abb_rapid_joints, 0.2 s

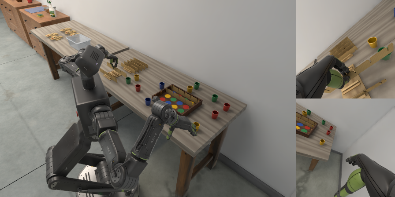R joints -10 86 55 115 91 -98 22, 347 -430 293, 0 0 -100, 100 0 0, 96, tips 15 -12 123, 21 106 124, 4 106 125, -13 107 122, -28 104 102. L joints 100 116 -93 101 84 -59 5, 298 631 110, 0 0 -100, -94 -34 -1, 0, tips 15 -39 124, 24 -52 125, 6 -51 126, -10 -42 56, -22 -42 51. Torso joints 338. Base. Camera -30 -977 1012, 29 73 -62, 93 -38 0
T_ROB_R: MoveAbsJ [-10.3,85.9,55.4,115.5,91.0,-98.5,22.3], vmax, fine, tool0;
T_ROB_R: g_MoveTo 96.0;
T_ROB_R: Set_thumb [14.9,-12.0,123.1];
T_ROB_R: Set_index [21.1,105.6,124.2];
T_ROB_R: Set_middle [3.9,106.3,125.3];
T_ROB_R: Set_ring [-12.5,106.7,121.6];
T_ROB_R: Set_little [-28.1,104.4,102.2];
T_ROB_L: MoveAbsJ [99.6,116.4,-93.1,101.1,83.5,-59.1,5.3], vmax, fine, tool0;
T_ROB_L: g_MoveTo 0.0;
T_ROB_L: Set_thumb [14.7,-38.8,123.7];
T_ROB_L: Set_index [24.0,-51.7,125.4];
T_ROB_L: Set_middle [5.6,-51.5,125.6];
T_ROB_L: Set_ring [-9.8,-42.2,56.0];
T_ROB_L: Set_little [-22.1,-42.1,50.5];
Set_torso [337.9];
Set_base [0.0,0.0,0.0];

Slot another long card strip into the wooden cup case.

T_ROB_R: MoveAbsJ [-10.3,86.0,55.5,115.3,91.1,-98.5,22.3], vmax, fine, tool0;
T_ROB_L: MoveAbsJ [99.4,113.4,-92.9,108.8,77.7,-60.7,17.6], vmax, fine, tool0;
T_ROB_L: Set_thumb [15.9,-53.6,118.0];
T_ROB_L: Set_index [21.0,-43.1,121.6];
T_ROB_L: Set_middle [5.2,-43.2,121.4];
T_ROB_L: Set_ring [-9.8,-42.3,55.9];
T_ROB_L: Set_little [-21.8,-42.1,50.4];
Set_torso [336.7];
Set_base [0.0,0.2,0.0];
